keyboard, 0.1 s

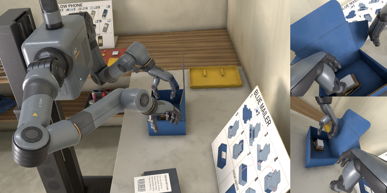R -6 767 964, 7 100 6, 74 -9 67, 55, tips 16 11 123, 27 82 125, 6 83 124, -16 83 121. L 10 774 1162, 0 99 -15, -100 2 9, 44, tips 17 -16 124, 26 -76 125, 6 -77 124, -15 -77 121. Base. Camera 1686, -5 55 83, 100 10 0

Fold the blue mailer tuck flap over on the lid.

L> r1
